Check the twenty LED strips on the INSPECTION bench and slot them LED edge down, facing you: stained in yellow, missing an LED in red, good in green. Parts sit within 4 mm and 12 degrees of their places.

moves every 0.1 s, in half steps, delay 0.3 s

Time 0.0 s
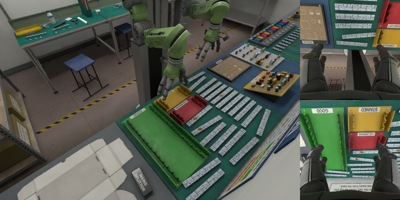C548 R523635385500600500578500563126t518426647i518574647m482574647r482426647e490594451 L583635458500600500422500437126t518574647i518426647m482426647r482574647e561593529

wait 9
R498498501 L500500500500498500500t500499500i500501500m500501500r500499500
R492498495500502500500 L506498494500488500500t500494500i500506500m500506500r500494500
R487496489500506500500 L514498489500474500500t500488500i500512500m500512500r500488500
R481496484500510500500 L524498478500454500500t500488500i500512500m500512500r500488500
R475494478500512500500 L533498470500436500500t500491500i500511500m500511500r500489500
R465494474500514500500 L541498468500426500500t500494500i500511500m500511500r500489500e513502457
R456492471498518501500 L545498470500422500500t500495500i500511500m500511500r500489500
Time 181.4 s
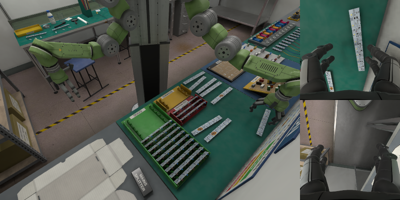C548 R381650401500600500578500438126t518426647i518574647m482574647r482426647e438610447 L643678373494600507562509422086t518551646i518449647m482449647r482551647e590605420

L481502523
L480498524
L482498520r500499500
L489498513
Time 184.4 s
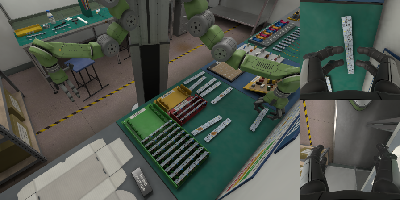C548 R381650401500600500578500438126t518426647i518574647m482574647r482426647e438610447 L647678375500600500563500422028t518522630i518479630m482478630r482522630e588609425

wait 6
L497508502500496500500
L494520501500490500500
L492534502500486500500
L492538502500488500500
L494534501
L497526499
L498514501
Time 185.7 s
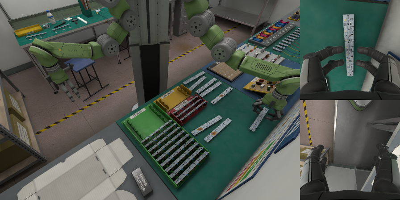C548 R381650401500600500578500438126t518426647i518574647m482574647r482426647e438610447 L647682375500600500567500426028t518522630i518478630m482478630r482522630e588610425

hold
hold
hold
hold
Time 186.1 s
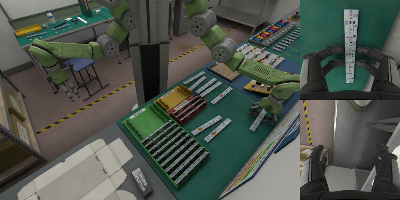C548 R381650401500600500578500438126t518426647i518574647m482574647r482426647e438610447 L646688375500600500569500428028t518522630i518478630m482478630r482522630e588610424

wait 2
L498498501500498500500t500495500i500505500m500505500r500495500
L498500501
hold
Lt500502500i500505500m500505500r500495500
Lt500501500i500501500m500501500r500499500
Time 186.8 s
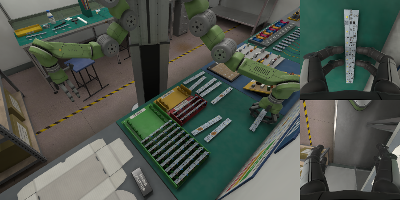C548 R381650401500600500578500438126t518426647i518574647m482574647r482426647e438610447 L646688375500600500569500428027t518521630i518479630m482478630r482522630e588610425

Lt500499499i500504498m500504498r500496498
Li500505497m500505497r500495497
L499498503
L499486503t500498499i500504498m500504498
L499470503
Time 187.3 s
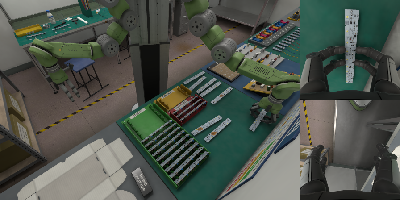C548 R381650401500600500578500438126t518426647i518574647m482574647r482426647e438610447 L646688375500600500570500428021t518519630i518483631m482483631r482518631e588610424

L500442500
L493424500497500499500
L466420498495500496500
L431434495491502494500
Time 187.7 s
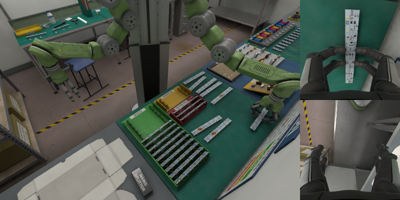C548 R381650401500600500578500438126t518426647i518574647m482574647r482426647e438610447 L646684375500600500570500428019t518519630i518484630m482483630r482518630e588611425

L401456492489502493500
L388476489487502489500
L383492489487502489500
L383498489487502489500
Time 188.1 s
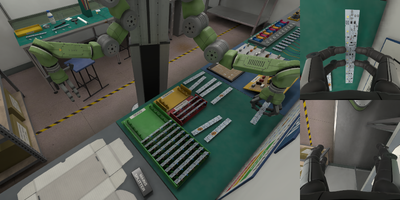C548 R381650401500600500578500438126t518426647i518574647m482574647r482426647e438610447 L637669374504600495569494428019t518519630i518484630m482483630r482518630e581613429

L384502487487502489500
L385502488485502488500
L385502488484502489500
L385500488485502491500
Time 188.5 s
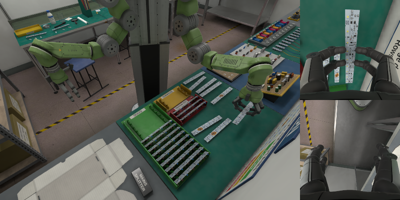C548 R381650401500600500578500438126t518426647i518574647m482574647r482426647e438610447 L614667372512598485567481428019t518519630i518484630m482483630r482518630e563622439

L385500488487504489500
L388500489485504488500
L386502490484502489500
L386502490485502491500
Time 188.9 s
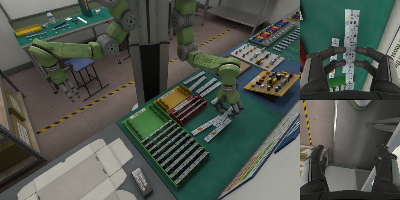C548 R381650401500600500578500438126t518426647i518574647m482574647r482426647e438610447 L590667369521595475564468430019t518519630i518484630m482483630r482518630e550626452

L388502489487502489500
L388502489485502488500
L387502487484504489500
L387500487484504489500
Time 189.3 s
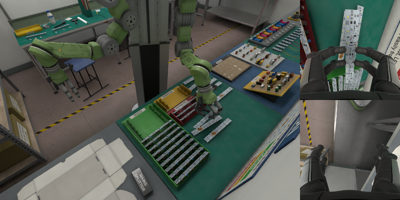C548 R381650401500600500578500438126t518426647i518574647m482574647r482426647e438610447 L569667366528590466560456433019t518519630i518484630m482483630r482518630e546628463

L387500487487502489500
L388502489487502489500
L388502489487502489500
L387502487485502488500
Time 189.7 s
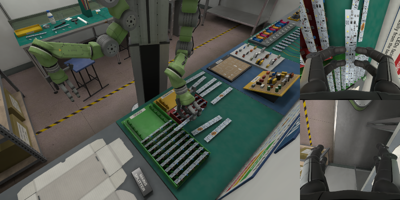C548 R381650401500600500578500438126t518426647i518574647m482574647r482426647e438610447 L543668363536582455553443438019t518519630i518484630m482483630r482518630e547629464

L387502487485502488500
L392508489488502488500
L412520490490502492500
L438534494492502495500
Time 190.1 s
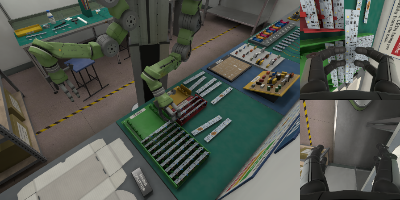C548 R381650401500600500578500438126t518426647i518574647m482574647r482426647e438610447 L520668361543573447547432444019t518519630i518484630m482483630r482518630e542629455

L468538498496502498500
L491534501
L502520503
hold
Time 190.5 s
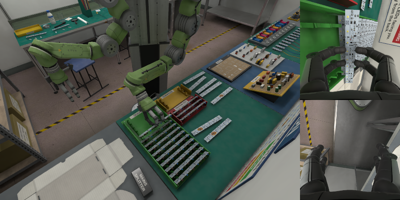C548 R381650401500600500578500438126t518426647i518574647m482574647r482426647e438610447 L503673358547566442542425449019t518519630i518484630m482483630r482518630e531628447

hold
Li500503499m500503500
hold
hold
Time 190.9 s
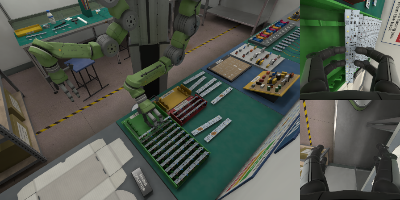C548 R381650401500600500578500438126t518426647i518574647m482574647r482426647e438610447 L502677359547567442542425448019t518519630i518484630m482483630r482518630e530628447

Lm500503498
Lt500498499
hold
Li500504498m500504498
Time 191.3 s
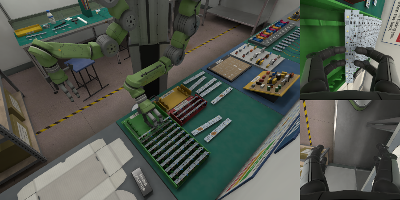C548 R381650401500600500578500438126t518426647i518574647m482574647r482426647e438610447 L502676359547567442542426448019t518518630i518483630m482483631r482518630e530628447

L503500501i500505498m500505498r500495498
Lt500497498i500506497r500494497
L504498502i500507497m500506497r500493497
Lt500496498m500507497
hold
Li500507496
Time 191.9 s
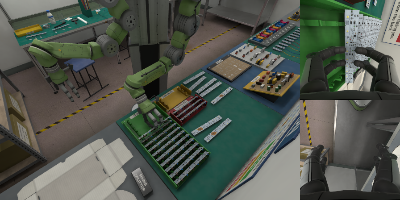C548 R381650401500600500578500438126t518426647i518574647m482574647r482426647e438610447 L503677358547567442542426448019t518518630i518483630m482483630r482517630e530628447

L500502504501500502500
L498506508503498505500
L495512510505498504500
L493512511
L494514513
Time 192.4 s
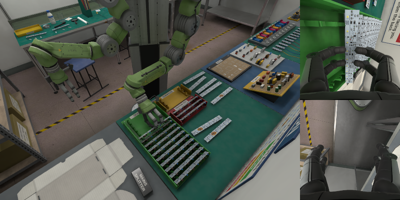C548 R381650401500600500578500438126t518426647i518574647m482574647r482426647e438610447 L503677359546567442542426448019t518518630i518483630m482483630r482517630e531628447

L494512513
L496510509
L499504505
hold
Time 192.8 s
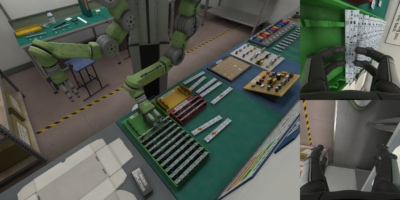C548 R381650401500600500578500438126t518426647i518574647m482574647r482426647e438610447 L501679360546569444544428447019t518518630i518483630m482483630r482517630e530628447

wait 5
Lt500498499i500504498m500504498r500496499
L499500503t500499500i500501500m500501500r500499500
Lt500501500i500499500m500499500r500501500
L499498503t500502500i500498500m500498500r500502500
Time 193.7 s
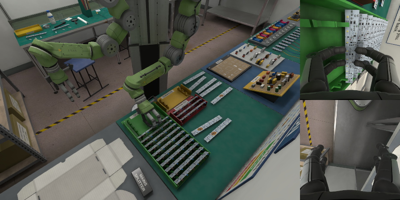C548 R381650401500600500578500438126t518426647i518574647m482574647r482426647e438610447 L500681362546569444544428447019t518518630i518483630m482483630r482518630e530628447

L495490508t500503500i500496500m500496500r500503500
L491478512t500503500i500496500m500496500r500503500
L493454516i500496500m500496500
L507438515502500503500
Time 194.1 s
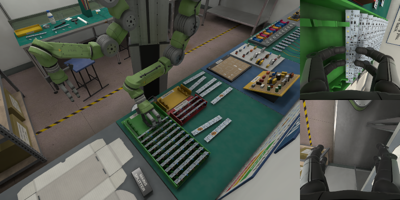C548 R381650401500600500578500438126t518426647i518574647m482574647r482426647e438610447 L500681362546569444544428447020t518519630i518484630m482483630r482518631e530628447

L543444509513500511500
L582462499523500519500
L602478494528500523500t500500501
L605488495528500523500
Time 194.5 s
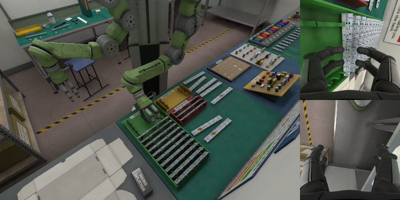C548 R381650401500600500578500438126t518426647i518574647m482574647r482426647e438610447 L499673364545570444544429446028t518522630i518479630m482478631r482521631e531628448

L603494496530500522500
L603496496530500522500
L603498496530500522500
L603498496528500523500
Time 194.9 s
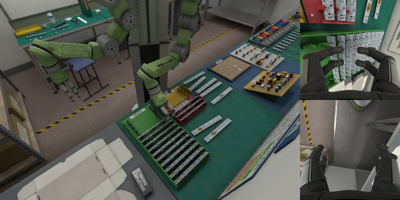C548 R381650401500600500578500438126t518426647i518574647m482574647r482426647e438610447 L517668364533585459553447434029t518523631i518478630m482478631r482522631e540628452

L607500495527500521500
L609504494526502519500
L609510494522502517500
L603512496517500513500
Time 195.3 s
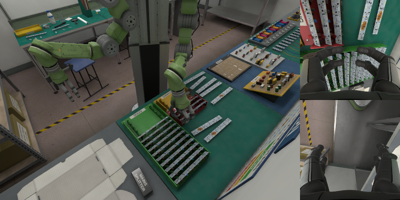C548 R381650401500600500578500438126t518426647i518574647m482574647r482426647e438610447 L538668363517596478560472425029t518522631i518478630m482478631r482522631e543626450

L595516498512500509500
L586516499509500506500
L577518500508500505500
L573520500
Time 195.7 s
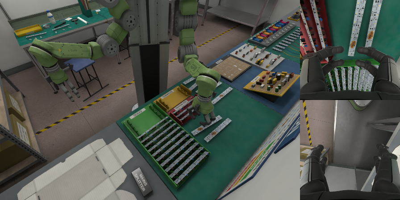C548 R381650401500600500578500438126t518426647i518574647m482574647r482426647e438610447 L559670362504600494561492421029t518522631i518478630m482478631r482522631e548624441

L567520499502500499500
L560518498
L547514500500500500500
L533510501
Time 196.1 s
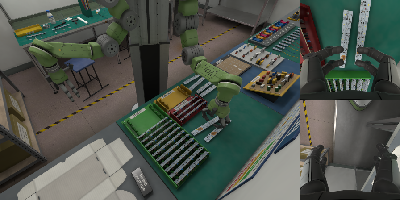C548 R381650401500600500578500438126t518426647i518574647m482574647r482426647e438610447 L576674361500600499561500421029t518522631i518478630m482478631r482522631e554622435

L517506501
L505500501
hold
L499498503
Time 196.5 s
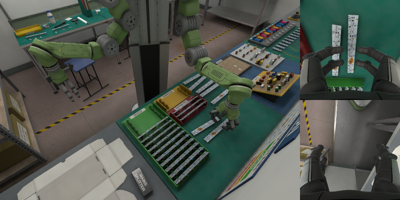C548 R381650401500600500578500438126t518426647i518574647m482574647r482426647e438610447 L586677361499600500561500421029t518522631i518478630m482478631r482522631e557621432

hold
hold
hold
L497510499
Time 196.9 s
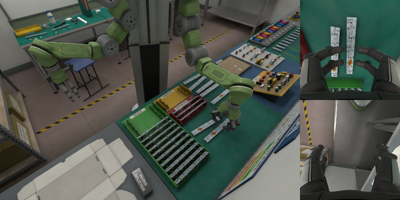C548 R381650401500600500578500438126t518426647i518574647m482574647r482426647e438610447 L587677361500600500561500421029t518522631i518478630m482478631r482522631e558621432

L496522498
L495534496500502500500
L495538496
L496536498
L498526501
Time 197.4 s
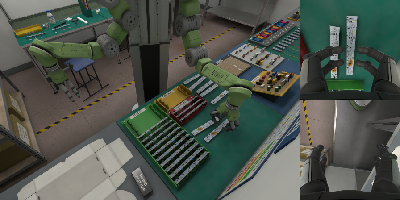C548 R381650401500600500578500438126t518426647i518574647m482574647r482426647e438610447 L586680360500600500561500421029t518522631i518478630m482478631r482522631e557622432

L499514503
hold
hold
hold
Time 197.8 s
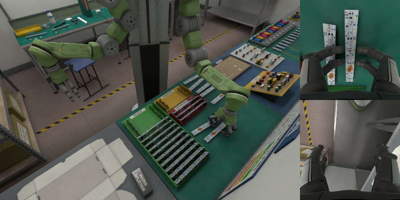C548 R381650401500600500578500438126t518426647i518574647m482574647r482426647e438610447 L586687359500600500561500421029t518522631i518478630m482478631r482522631e557623431

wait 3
L503500501t500494500i500505501m500505500r500495500
hold
Li500505500m500505500r500495500
L501498502499500498500t500502500i500500499m500505500r500495500
Lt500501499i500504498m500503499r500497499
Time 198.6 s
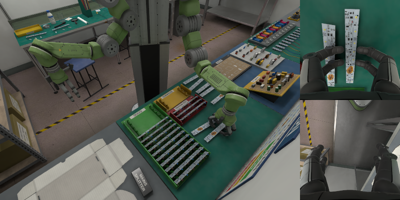C548 R381650401500600500578500438126t518426647i518574647m482574647r482426647e438610447 L585688360500600500561500421028t518522631i518478630m482478631r482522631e557623431

Lt500498498i500506497m500505497r500495497
hold
hold
L499488503
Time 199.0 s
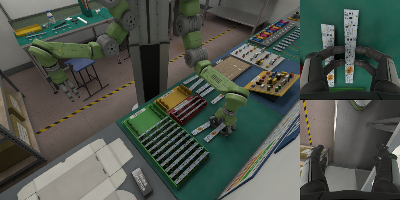C548 R381650401500600500578500438126t518426647i518574647m482574647r482426647e438610447 L586688359501600500561499421022t518519631i518481631m482482631r482518631e557623432

L499472503
L500442500m500503499
L499420503500502500500
L485410509499518498500
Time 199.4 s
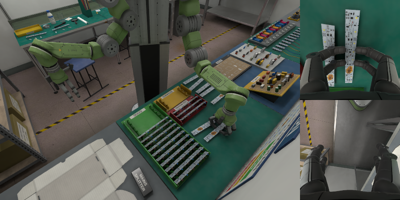C548 R381650401500600500578500438126t518426647i518574647m482574647r482426647e438610447 L586687359501600499561499421019t518518630i518483630m482483630r482517630e557623432

L466416521498540497500
L446442531497560495500
L434472538496574493500
L432492542496582490500
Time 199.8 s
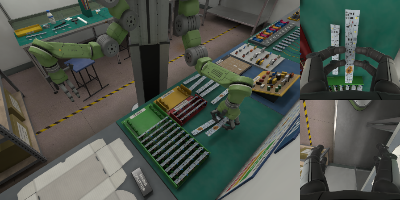C548 R381650401500600500578500438126t518426647i518574647m482574647r482426647e438610447 L585673360501600499557498418019t518518630i518483630m482483630r482517630e557621432

L435498542495584489500
L439500542496582486500
L442500543497580483500
L444500543495580480500
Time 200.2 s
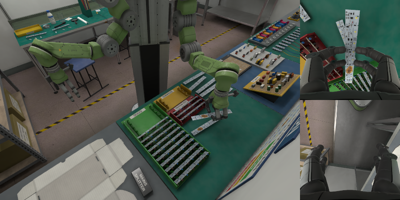C548 R381650401500600500578500438126t518426647i518574647m482574647r482426647e438610447 L574665366504600495519494402019t518518630i518483630m482483630r482517630e550621443

L449502543495578477500
L452502544496578474500
L456500543498576473500
L459500544498574471500
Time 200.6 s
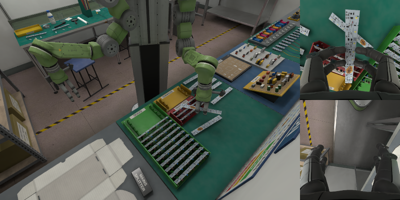C548 R381650401500600500578500438126t518426647i518574647m482574647r482426647e438610447 L560665375512598486454493412019t518518630i518483630m482483630r482517630e546622459

L462502545498574466500
L463502544500574462500
L467500541501572460500
L470502539502568457500
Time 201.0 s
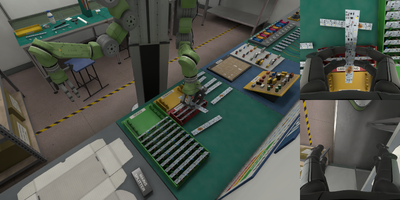C548 R381650401500600500578500438126t518426647i518574647m482574647r482426647e438610447 L551665384521594475414505449019t518518630i518483630m482483630r482517630e548621475

L471504541504566453500
L473502540505564450500e567494499
L474502537506562449500e566498481
L475506536509558445500e557498463
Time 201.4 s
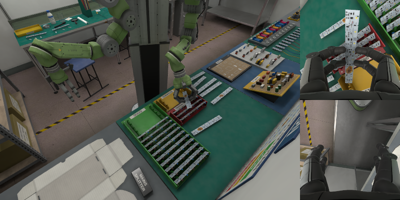C548 R381650401500600500578500438126t518426647i518574647m482574647r482426647e438610447 L544665392531587461405533497019t518518630i518483630m482483630r482517630e558617486

L478514537510554444500
L483536529508542455500
L490554518506526471500
L495552508503512486500
